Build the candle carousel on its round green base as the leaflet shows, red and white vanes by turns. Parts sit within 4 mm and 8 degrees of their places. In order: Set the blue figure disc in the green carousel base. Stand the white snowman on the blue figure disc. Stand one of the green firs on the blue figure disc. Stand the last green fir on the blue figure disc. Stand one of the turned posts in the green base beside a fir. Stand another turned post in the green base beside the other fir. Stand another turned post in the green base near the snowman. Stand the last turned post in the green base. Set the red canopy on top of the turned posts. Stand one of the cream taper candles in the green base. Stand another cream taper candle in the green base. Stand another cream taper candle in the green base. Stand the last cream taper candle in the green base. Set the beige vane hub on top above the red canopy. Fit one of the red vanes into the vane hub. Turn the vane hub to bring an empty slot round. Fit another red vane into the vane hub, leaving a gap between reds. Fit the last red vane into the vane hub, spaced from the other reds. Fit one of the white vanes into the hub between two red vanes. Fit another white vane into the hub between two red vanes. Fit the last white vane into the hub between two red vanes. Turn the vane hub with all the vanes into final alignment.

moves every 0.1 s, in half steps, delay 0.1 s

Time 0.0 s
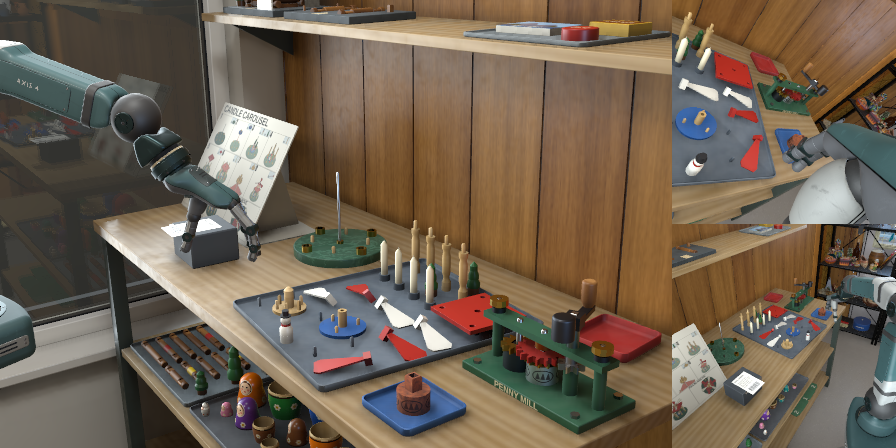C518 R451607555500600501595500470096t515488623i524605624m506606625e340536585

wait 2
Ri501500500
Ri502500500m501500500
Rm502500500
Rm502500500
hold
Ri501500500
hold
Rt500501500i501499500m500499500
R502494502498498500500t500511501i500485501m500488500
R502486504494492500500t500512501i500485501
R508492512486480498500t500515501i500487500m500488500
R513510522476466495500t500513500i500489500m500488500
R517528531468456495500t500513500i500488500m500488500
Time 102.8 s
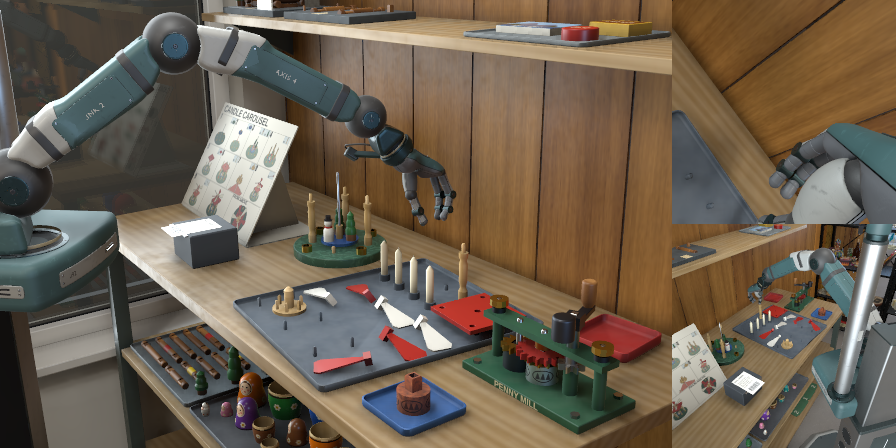C518 R547618617516597481586496551026t515526625i524567625m507567625e436534590

R558520455
R529526478499502497500
R509518493
hold
hold
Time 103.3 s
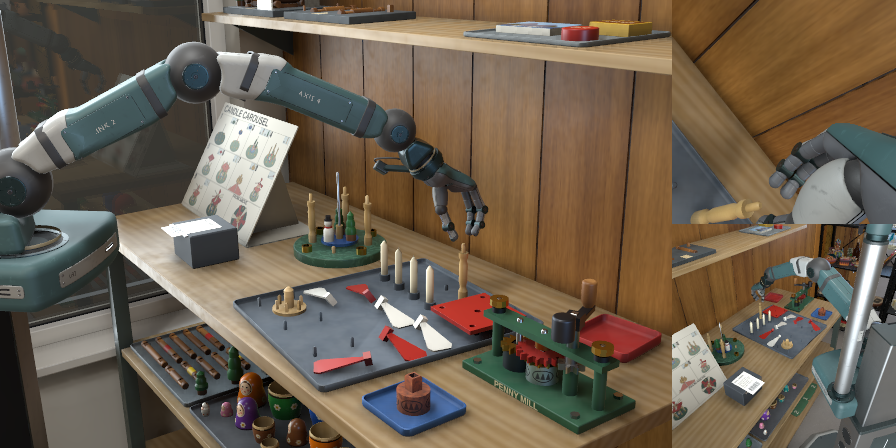C518 R556622611517596480587495549026t515526625i524567625m507567625e442543588

hold
R499510497
R501522498
R501534498
R500538500
R498538499
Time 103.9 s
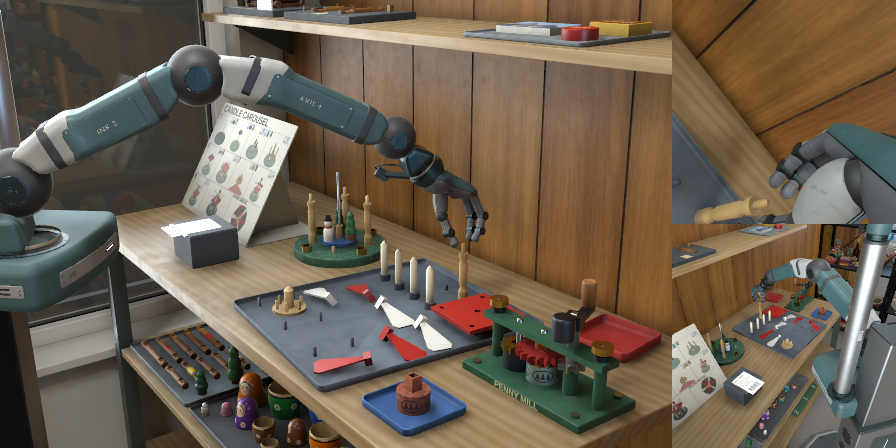C518 R556627610517596479587495549026t515526625i524567625m507567625e443545588

R500528500
R500516500
hold
hold
Rt500506500i500496501m500495500
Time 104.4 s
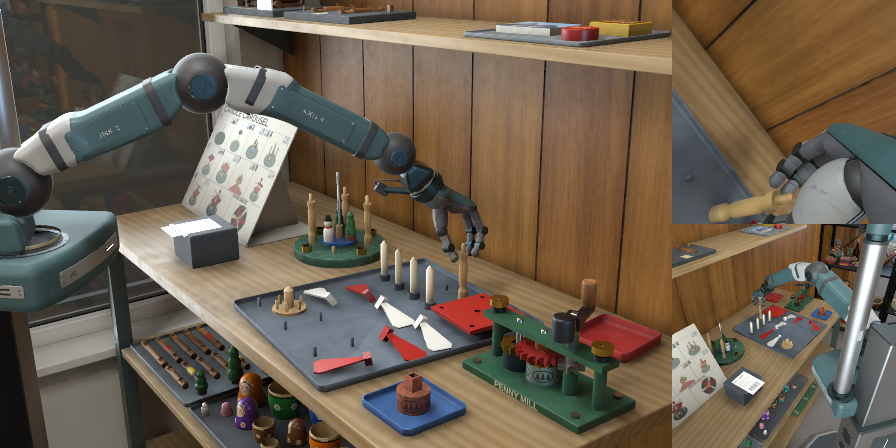C518 R556632610517596479587495549026t515526625i524567625m507567625e444547588

hold
Rt500506500i500496500m500495500
Rt500505500i500493500m500494500
Rt500505500i500494500m500494500
Rt500503500i500494500m500494500
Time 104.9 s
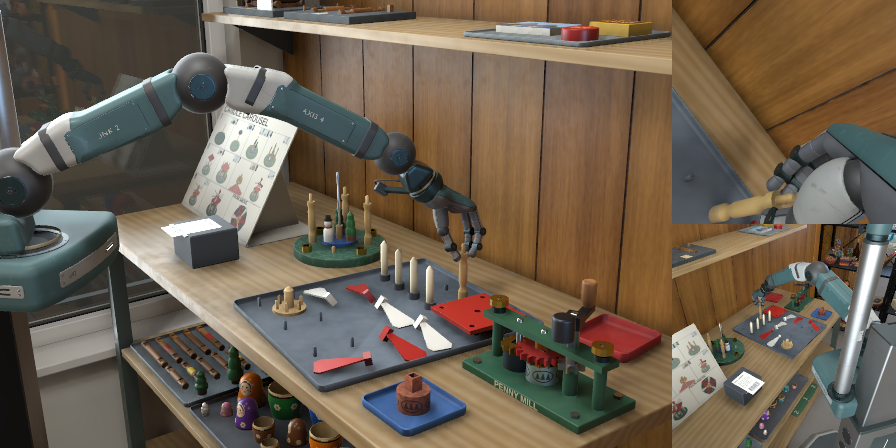C518 R556632611517596479587495549013t515533625i525560626m507560626e444547588

Rt501504499i499498499m500499499
Rt501509497i499497498m499498498
Rt502514495i498495497m499496497
Ri499494498
Rt501512496i498492498m500495498
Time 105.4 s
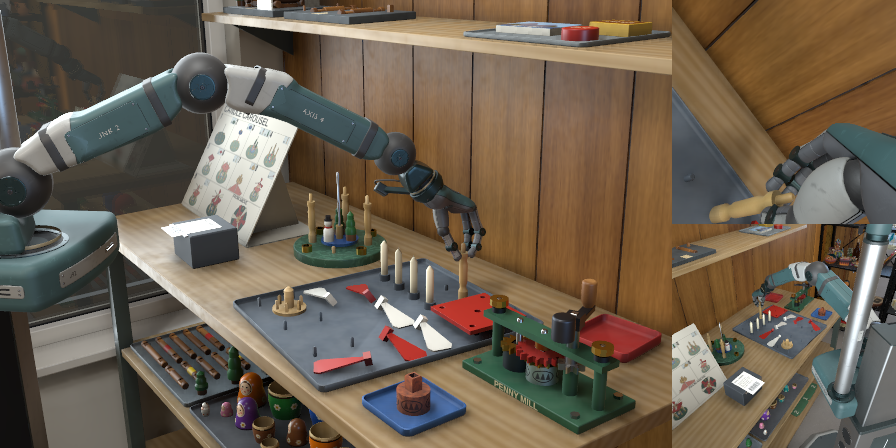C518 R556632611517596479587495549010t515535624i524561626m506559625e444547588

hold
hold
R500480500m500495498
R498462503
R487454522500498500500
R474460548502494501500
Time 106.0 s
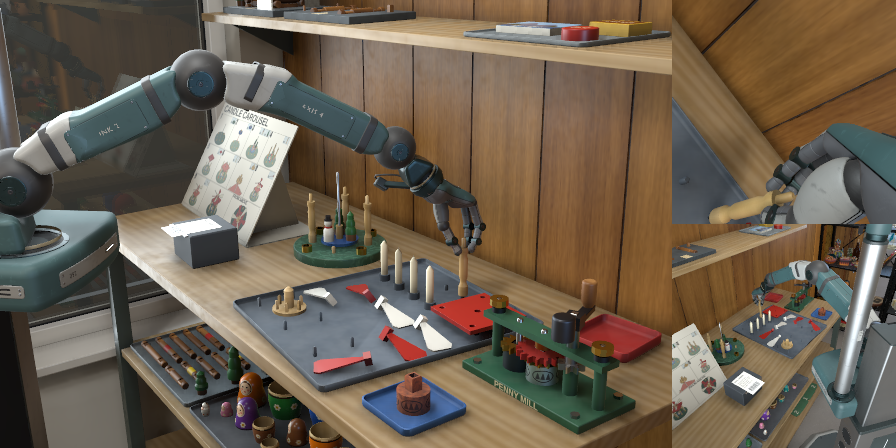C518 R555627611517596480587495549010t515535624i524561626m506559625e442544589

R459472582502488501500
R445482607502484501500
R432488616502482501500
R426490614502482501500
R416490608502482501500
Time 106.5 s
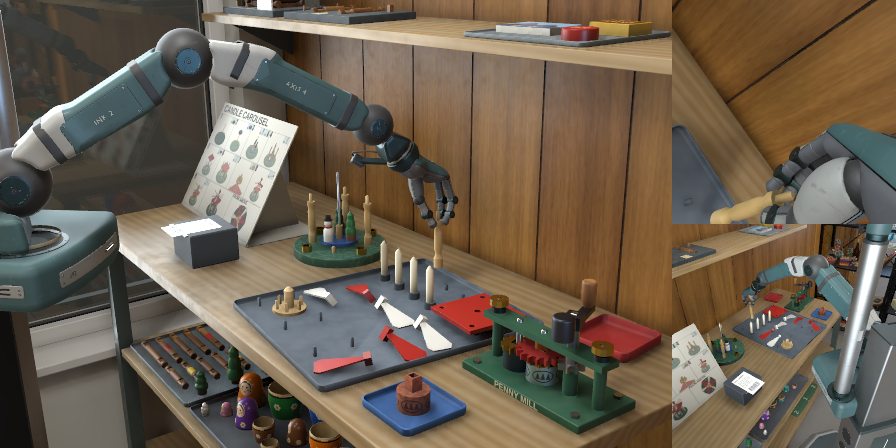C518 R542621635519597483580494559010t515535624i524561626m506559625e434535598

R406490601501482503500
R398488591501482503500
R392488583502482501500
R383488573502482501500
R379490564501482503500
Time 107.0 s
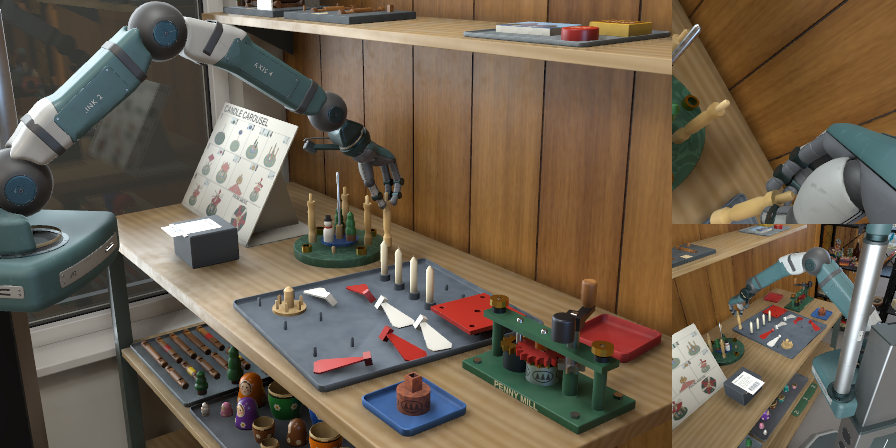C518 R517619659521597488570494572010t515535624i524561626m506559625e420523604

R390498554501484503500
R409506544501488503500
R444520528501492503500
R474528513
R494522503
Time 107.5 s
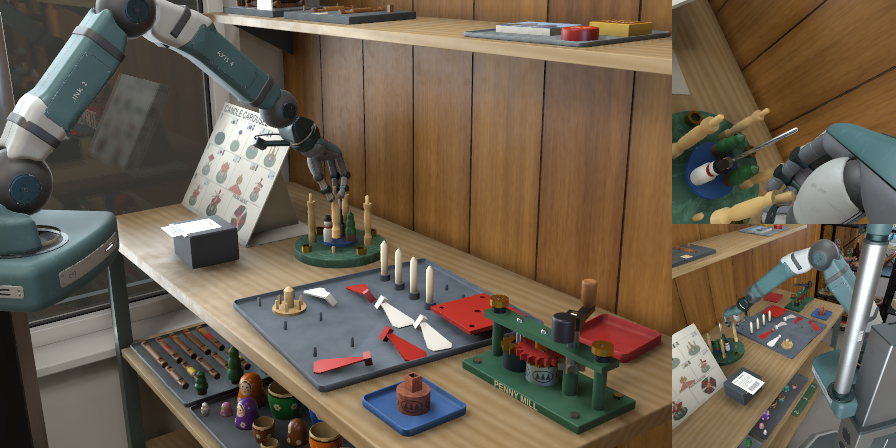C518 R495620669521597490561495579010t515535624i524561626m506559625e412518607

R499508502
hold
hold
R500504500504504500500
R501506498507506500500
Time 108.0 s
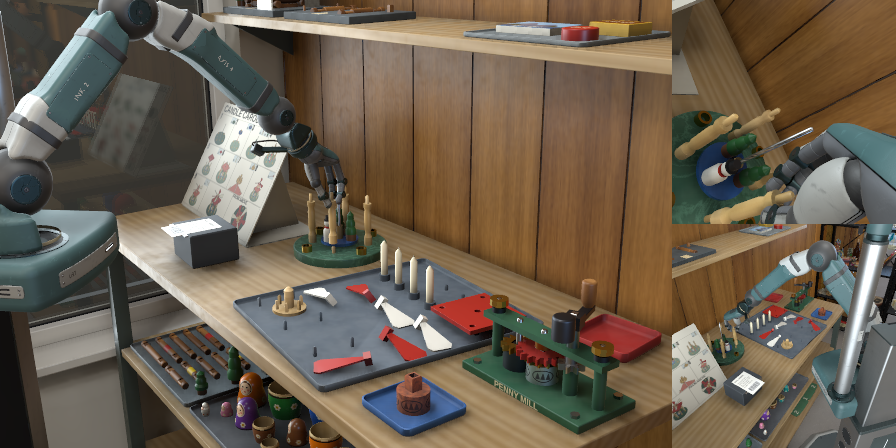C518 R495622669521597491561495579010t515535624i524561626m506559625e413519607

R501506498
R501506498503502499500
R500506500
R498506499
R498508499t500511497i499491497
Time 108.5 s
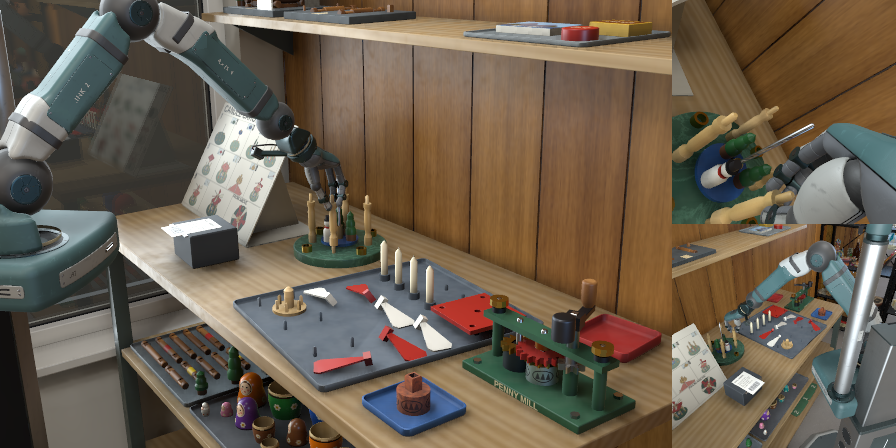C518 R495624669521598493564492577010t515535624i524561626m506559625e413519607

R500510500
R501508498
hold
hold
hold
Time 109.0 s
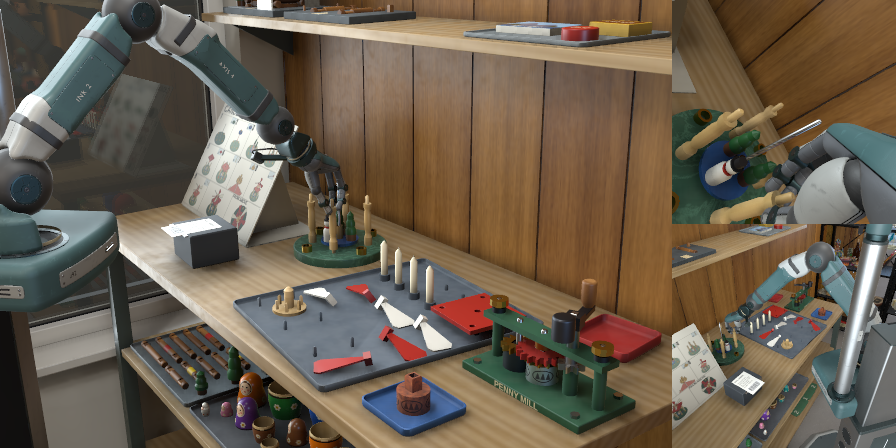C518 R495626669521598493564492577010t514534624i525559626m506559625e414520608

hold
R500510500
R500520500t503512496
R500518500
hold
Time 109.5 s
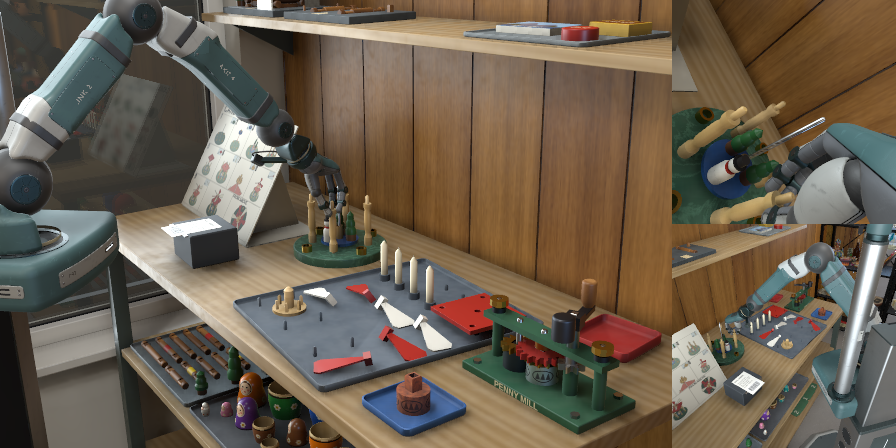C518 R495628669521598493564491577010t514534624i525559626m506559625e415521609

hold
hold
R500502500t502509498i498494498m500497499
R500500500t501503499i499498499m500499499
R500498500t500499500i500501500m500501500
R501496498t500497500i500503500m500503500
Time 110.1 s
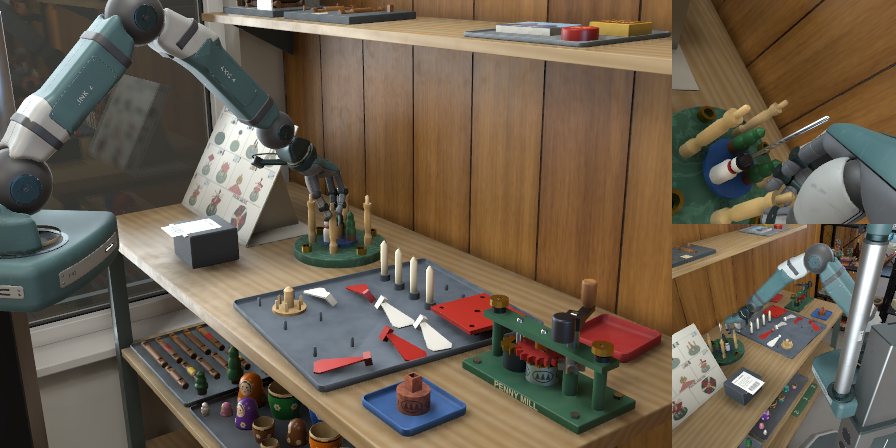C518 R495628669521598493564492577012t514533624i525560626m506559625e415521609

R512488488500502500500t500495500i500505500m500505500
R524480479500506500500t501494500i500507500m500507500
R529474475500506500500i500505500m500505500
R528476477500506500500t501498500i499502500
R518484485
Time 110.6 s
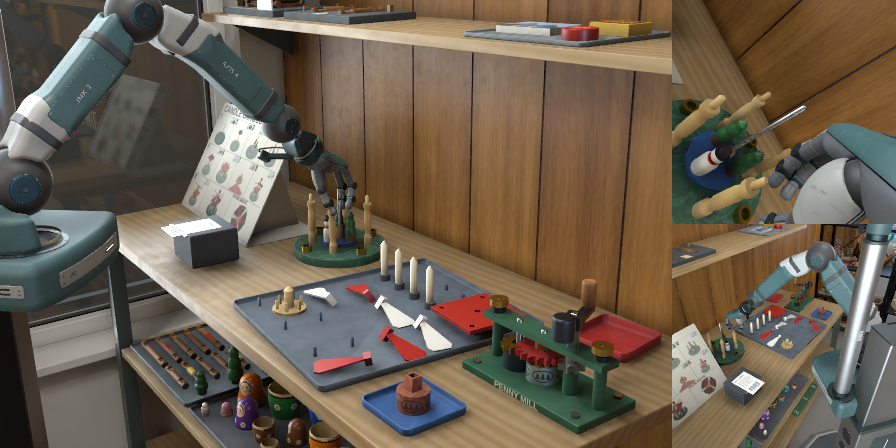C518 R500624665521598492567492574025t515527624i524567626m507566625e415520606

hold
hold
hold
hold
Rt500497500i501504500m500501500
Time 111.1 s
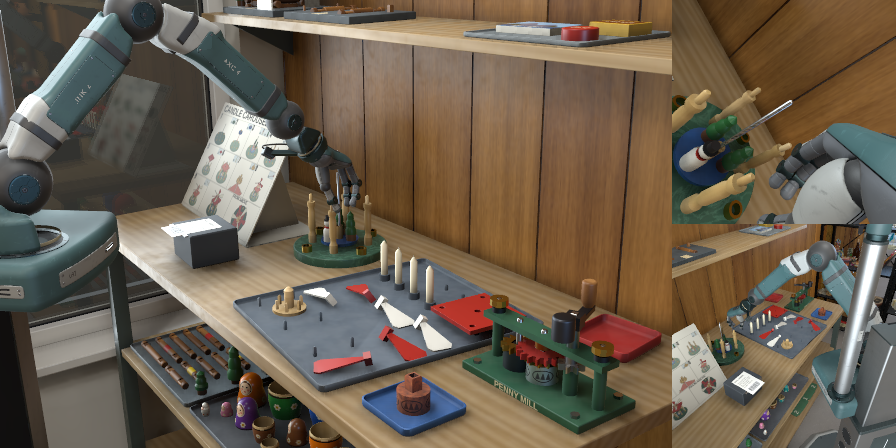C518 R501623664521598492567492574025t515527624i524567626m507567625e415519605

Rt500482502i501522500m500513501
Rt498461498i499539495m500534498
Rt499449489i499552485m498550490
Rt499455483i497543482m497550483
Rt501471483m498533484
